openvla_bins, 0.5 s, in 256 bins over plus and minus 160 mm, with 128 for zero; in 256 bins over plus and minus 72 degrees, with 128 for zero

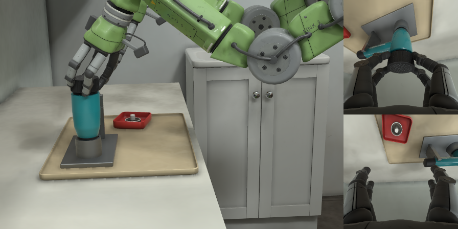R -148 -162 1311, -42 88 23, 2 26 -97, 126, tips 18 -75 147, 18 74 146, -18 74 147, -18 -74 146. L -181 -67 1077, -45 81 38, -31 25 -92, 42, tips 19 29 145, 18 -29 145, -18 -29 146, -18 30 146. Base. Camera 384, -2 -97 -26

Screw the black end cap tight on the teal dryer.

128 128 128 128 128 128 255 128 128 128 128 128 128 128 128 128 128 128 128 127 129 127 130 199 148 55 128 131 129 128 125 130 128 125 131 128 132 131 128 128 128
